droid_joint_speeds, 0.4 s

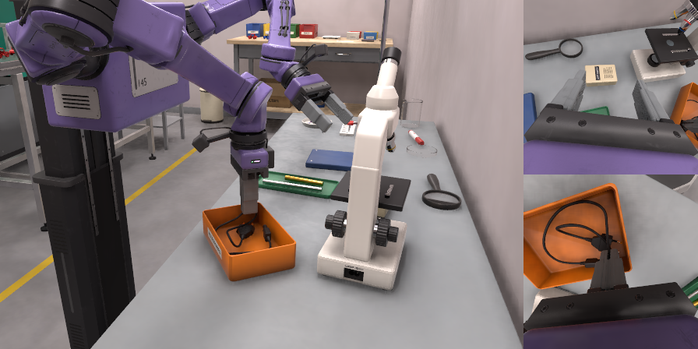R joints 115 42 49 123 -67 -72 59, 401 -151 858, 1 -1 -100, -57 82 -1, 3. L joints 124 42 49 130 18 52 83, 527 71 984, 75 -33 -58, -41 -91 0, 75. Torso joints 732. Base. Camera 659 -884 1226, -28 89 -36, 95 30 0

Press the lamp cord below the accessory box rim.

[-0.09, -0.05, -0.04, -0.04, -0.12, 0.09, 0.01, 1.00, 0.00, 0.00, 0.00, 0.00, 0.00, 0.00, 0.00, 0.20, 0.000, 0.000, 0.000, 0.000]
